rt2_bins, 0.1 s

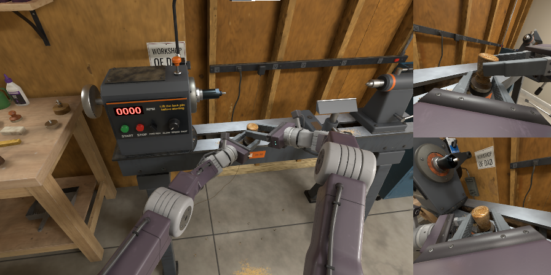R 675 -280 74, 74 58 -34, 62 -79 0, 50. L 681 -277 29, 66 -74 -14, -75 -67 0, 53. Camera 27 -13 612, 76 -10 -65, -13 -99 0

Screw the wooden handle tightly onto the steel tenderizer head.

0 134 132 130 123 134 128 130 128 128 128 128 128 128 155
